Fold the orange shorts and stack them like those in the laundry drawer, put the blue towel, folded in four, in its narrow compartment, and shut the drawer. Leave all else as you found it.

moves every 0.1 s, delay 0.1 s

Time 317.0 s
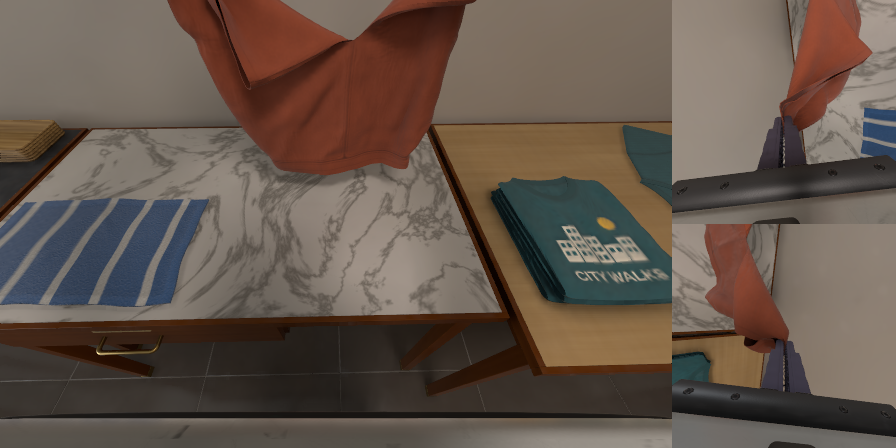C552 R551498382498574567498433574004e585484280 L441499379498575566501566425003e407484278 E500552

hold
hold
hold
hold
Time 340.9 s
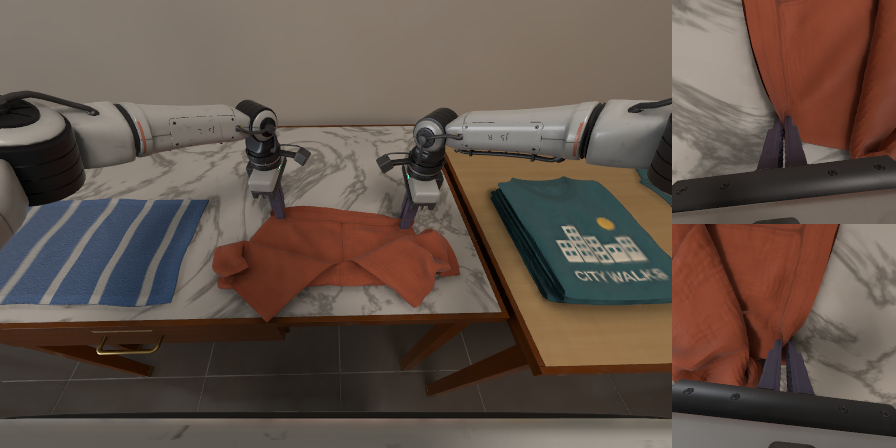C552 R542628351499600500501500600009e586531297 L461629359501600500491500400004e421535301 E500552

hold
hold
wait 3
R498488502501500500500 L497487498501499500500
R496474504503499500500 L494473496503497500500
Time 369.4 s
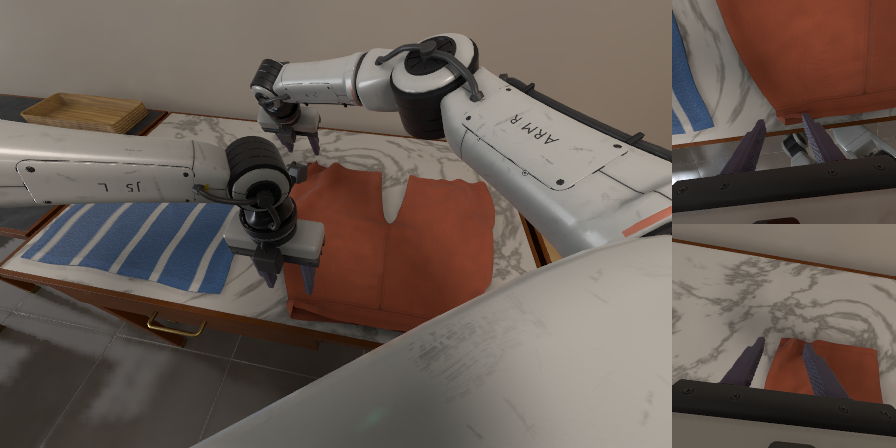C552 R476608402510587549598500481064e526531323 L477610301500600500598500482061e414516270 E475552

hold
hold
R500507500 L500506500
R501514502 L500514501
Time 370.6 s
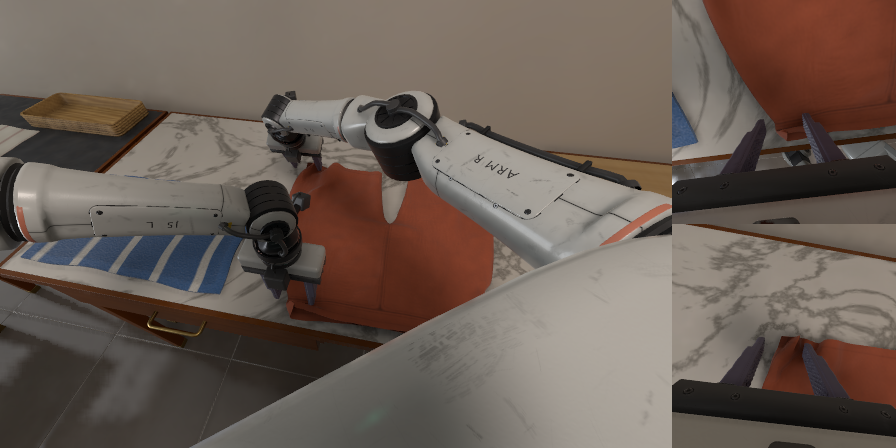C552 R477625405510587549598500482064e519544319 L476626302500600500598500482061e416526272 E475552

hold
R500500500
hold
L500501500
R500502500 L500502500
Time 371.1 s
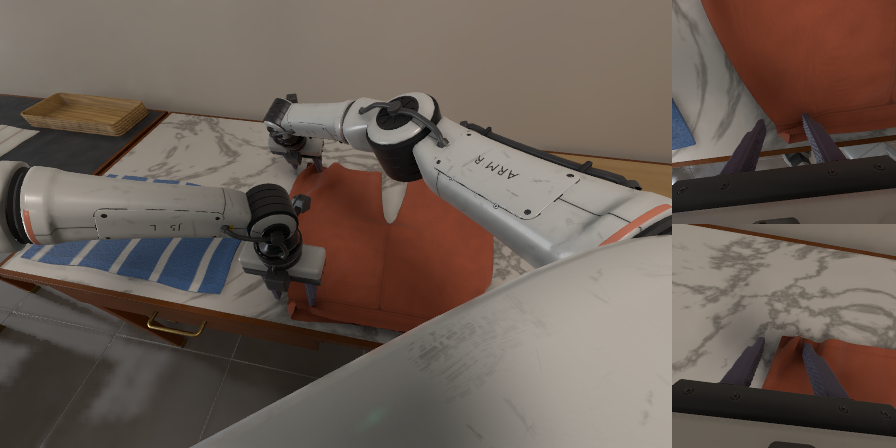C552 R477625405509586550598501482064e520544320 L477627302500600501598500482061e416526272 E475552

R500504500 L500503500
R499505499 L500503500
R500504500 L500503499
R500504500 L500503500
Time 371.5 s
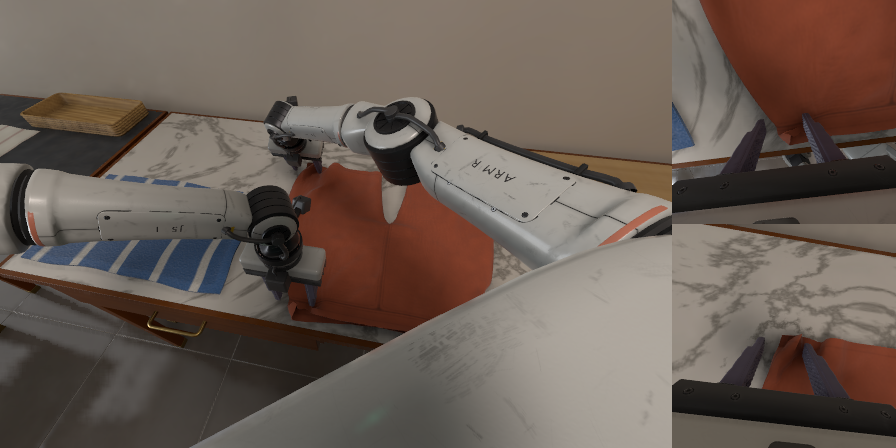C552 R477627405509586549598501482064e519545319 L477628302500600500598500482061e416527272 E475552

R500504500500500500485 L500503500500500500488
R500504500 L500503500
hold
hold
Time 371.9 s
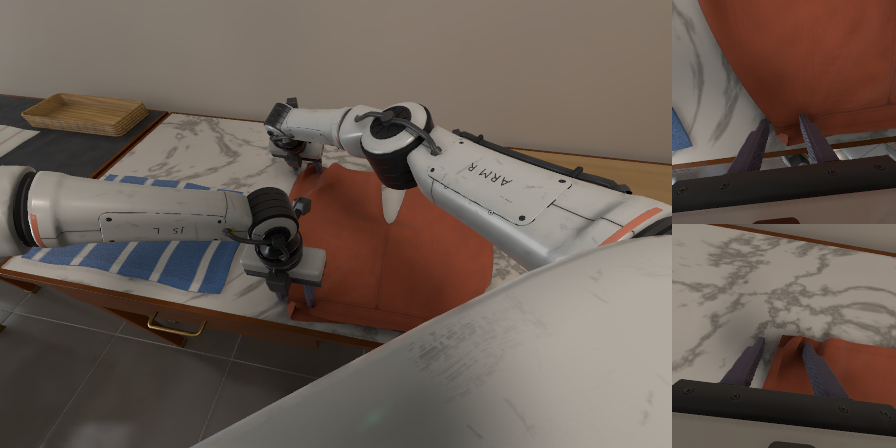C552 R477628405509586550598500481054e518547319 L477629302501600500598500482049e416527273 E475552

hold
hold
R499505500 L498503501
hold
R499506499
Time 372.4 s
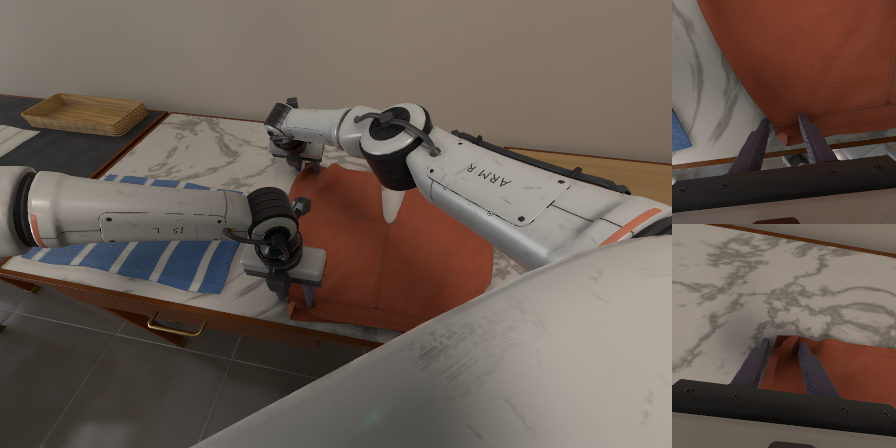C552 R477628406509586550598500481049e518547318 L477629302501600500598499481049e416527273 E475552

L498504500
hold
hold
L498503501
hold
hold
hold
L498504500
hold
L498503501
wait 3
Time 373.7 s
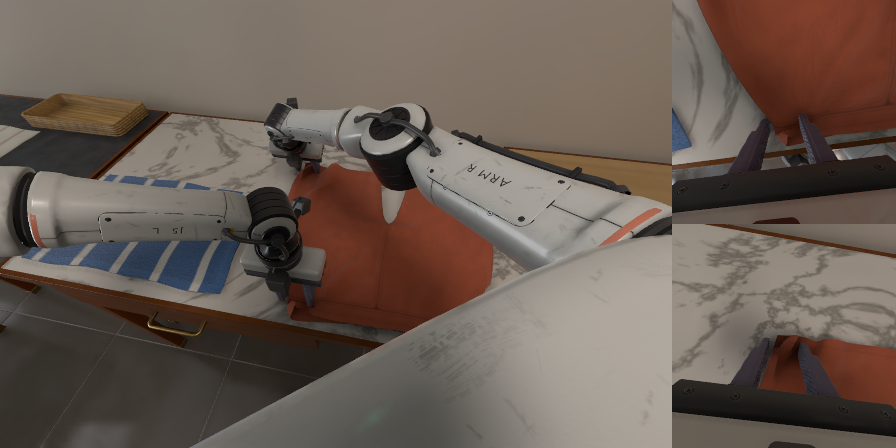C552 R477628406510586550598500481049e518547318 L477629302501600500598499482049e416527273 E475552

hold
hold
L498504500
hold
hold
L498503501
R499507499
hold
L498504501
R498506499
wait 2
R499507499
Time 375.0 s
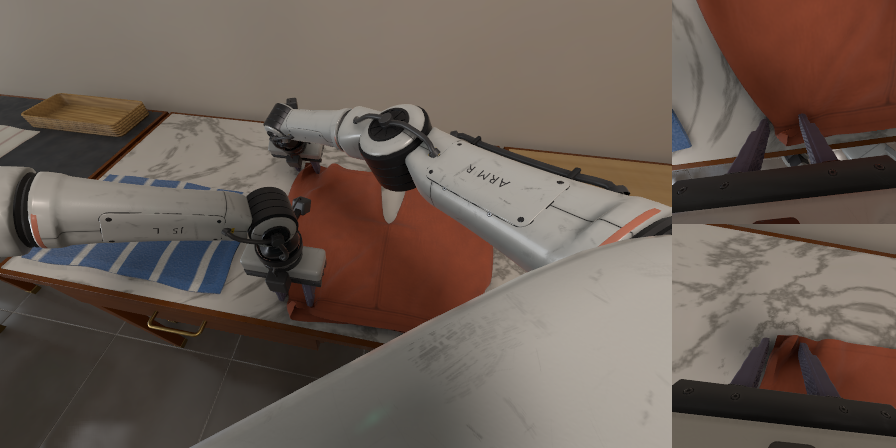C552 R477628406510586550598500481049e518547318 L477629302501600500598499481049e416528273 E475552

hold
R499506499
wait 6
L498503500
R499507499
L498504501
hold
hold
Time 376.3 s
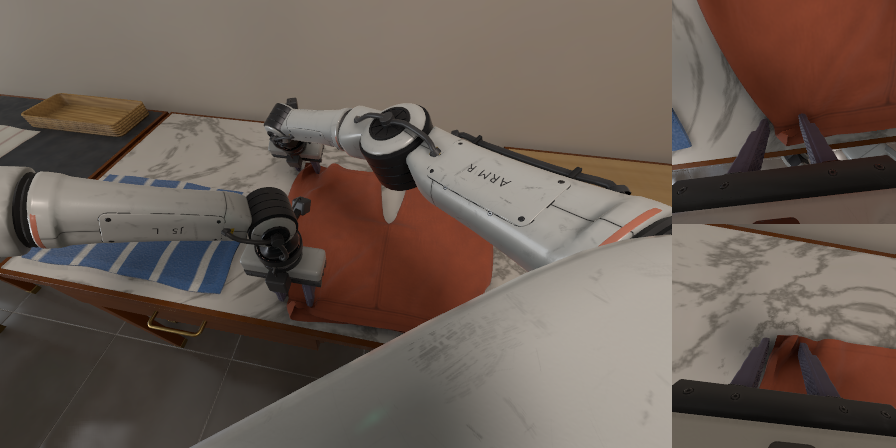C552 R477628406510586550598500481049e518547319 L477629302501600500598499482049e416528273 E475552

R498506499
hold
R499507499499500501487 L498504500500500501490
L498504500500500501490
R499506499 L498503501500500501490
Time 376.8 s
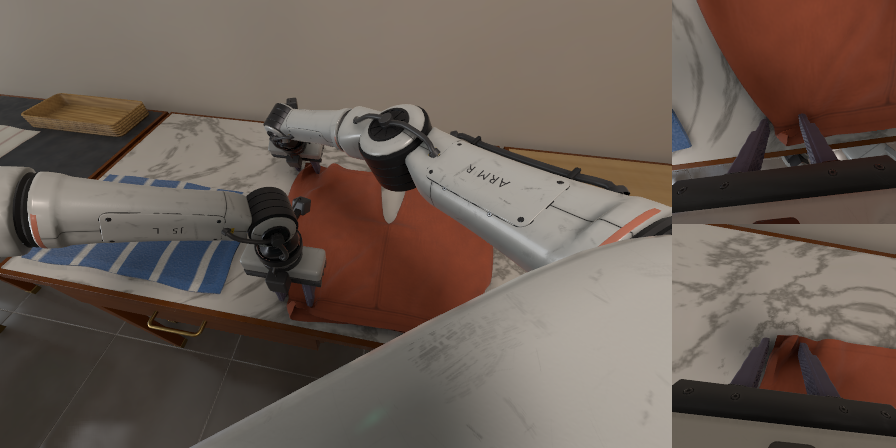C552 R477628406510586550598500481049e518547318 L477629302501600500598499481049e416528273 E475552

hold
R498506499499499501497 L498504501500500501494
hold
R498507499499500501490 L498504501500500501490
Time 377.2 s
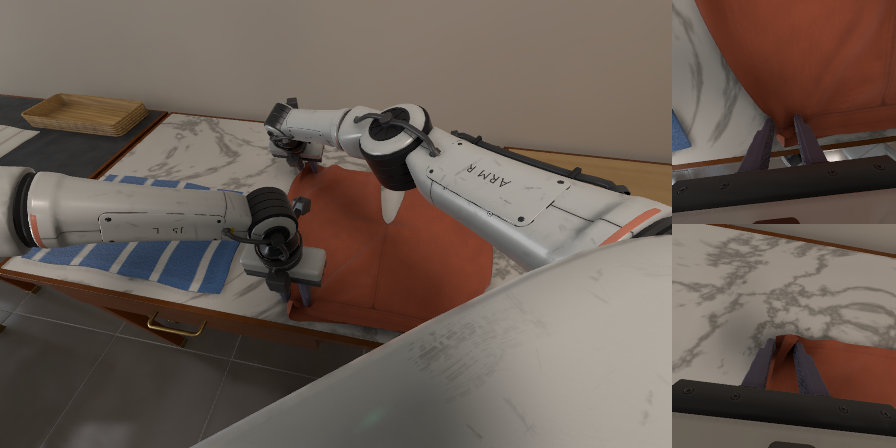C552 R477628406510586550598500482034e518547318 L477629302501600500598499481034e416528273 E475552

L498503501500500501490
R498506499499500501497 L497504500500500501497
hold
R498506499499500501490 L497503501500500501490
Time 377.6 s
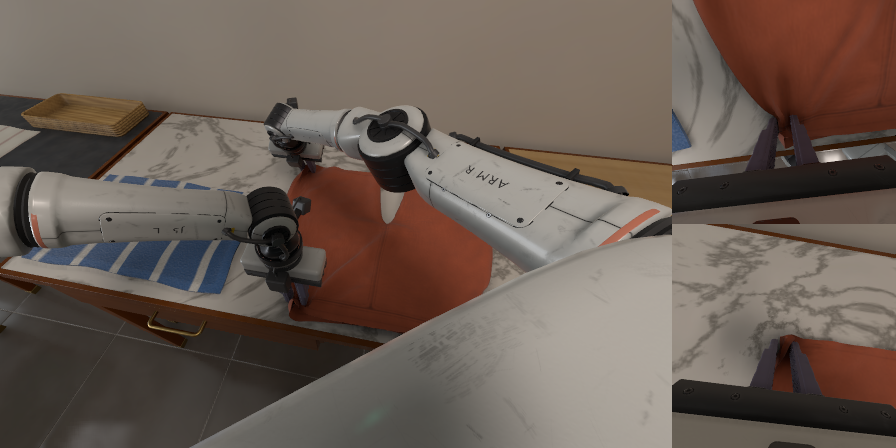C552 R477628406510586550598500481021e517547318 L477629302501600500598499481022e416528273 E475552

L498503501500500501490
R499506499499500500497 L498504501500500501496
hold
L498503500
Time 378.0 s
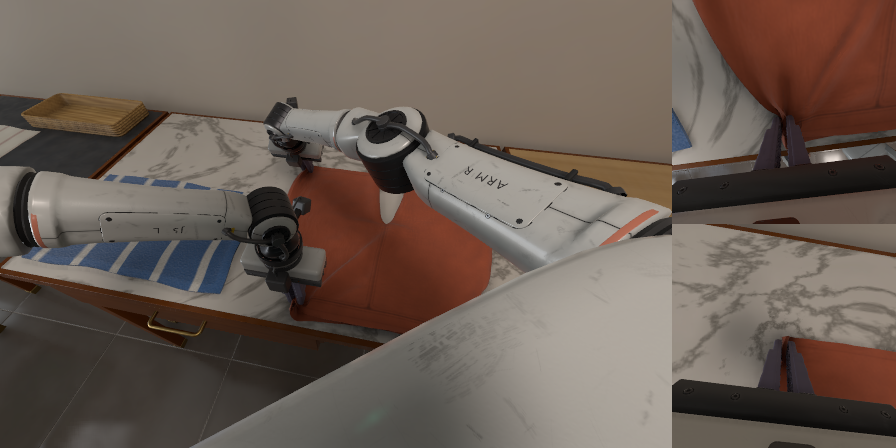C552 R477627406509586550598500481009e517548317 L477628302501600500598499481010e416528273 E475552

hold
R500501501500500500500 L500501501500500500500
L500501501500500500496
L500501501500500500495
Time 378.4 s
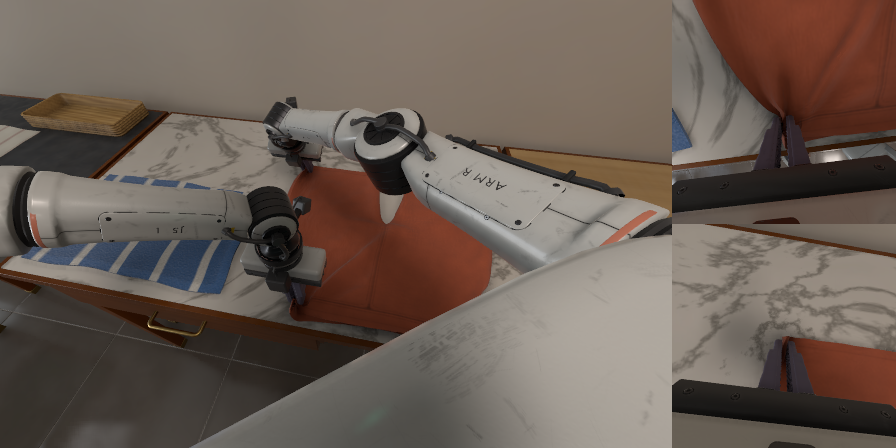C552 R477627406510586550598500481009e516548317 L477628302501600500598499481007e416527272 E475552

L499501500500500500505
hold
L499502500500500500503
hold
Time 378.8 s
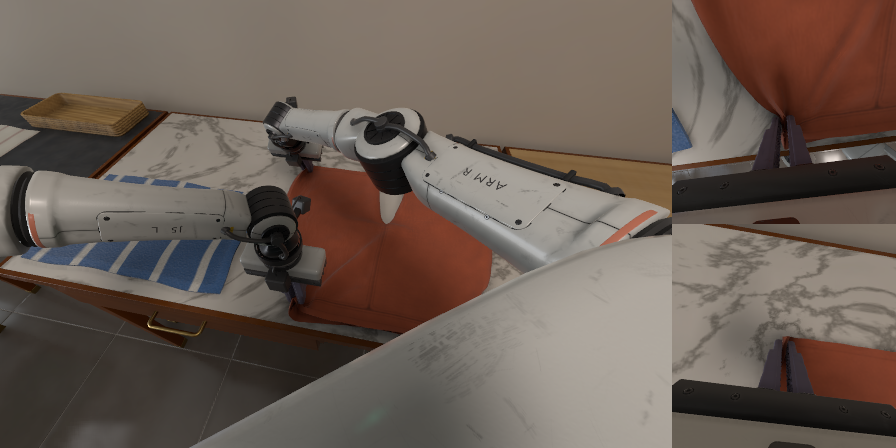C552 R477627406510586550598500481009e517548317 L477628302501600500598499481012e416527272 E475552

hold
R500502500500500500495 L500501500500500501494
L500501500500500501495
hold
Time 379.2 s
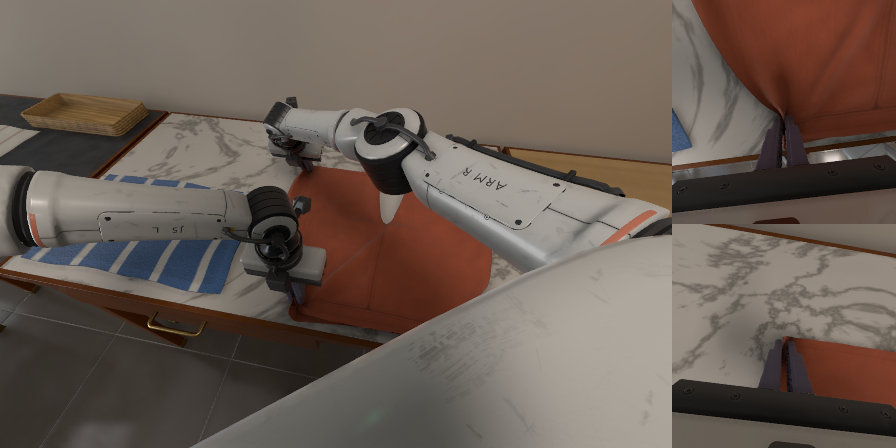C552 R477627406510586550598500481009e517548317 L477628302501600500598499481006e416527272 E475552

hold
hold
hold
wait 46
R505492499 L502496499
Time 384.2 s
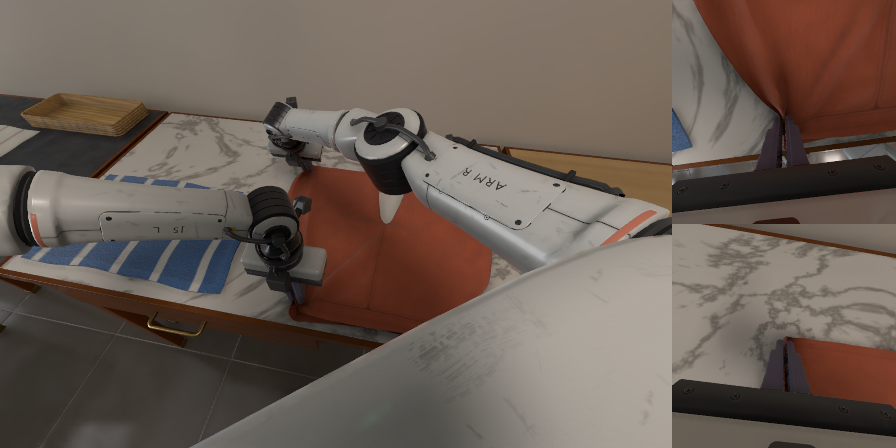C552 R477627406510586550598500481004e516548317 L477628302501600500598499481006e416527273 E475552

R510482498 L504490499
R515474498501500500500 L506486499
R515470497 L508483498
R516468496501500500500 L508482498
